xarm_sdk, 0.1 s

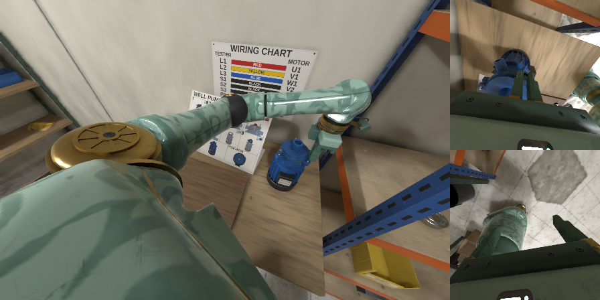R 258 -288 -13, 0 -1 -100, -12 -99 1, 110. L 548 175 213, 0 0 -100, -80 -59 0, 9. Base. Head 55 46. Camera 104 66 598, 40 57 -72, 82 -57 0
right.set_servo_cartesian([257.6, -287.9, -12.7, 179.5, 0.1, -6.8])
right.set_gripper_position(850)
left.set_servo_cartesian([548.4, 175.1, 212.9, 179.9, 0.0, -53.5])
left.set_gripper_position(70)
base.move(0.0, 0.0, 0.0)
head.move(55.0, 46.0)

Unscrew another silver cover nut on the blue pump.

right.set_servo_cartesian([257.8, -288.0, -12.9, 179.5, 0.1, -6.8])
left.set_servo_cartesian([548.8, 175.1, 212.5, 179.9, 0.1, -53.2])
left.set_gripper_position(0)
base.move(0.0, 0.1, 0.0)
